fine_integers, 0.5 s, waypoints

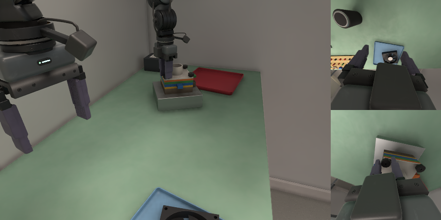R 396 -166 151, 0 0 -100, 90 -44 0, 31. L 251 390 269, 0 0 -100, 0 -100 0, 94. Base. Camera -49 531 453, 47 -73 -50, -84 -54 -2
39648,-16624,15141,26602,16681,26,3092,25129,38977,26872,-31407,-8,-3,9400,0,0,0

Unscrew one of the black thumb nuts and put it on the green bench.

39602,-16600,15137,25633,18159,12,1717,25128,38978,26877,-31407,-8,-3,9400,-1,-3,-2
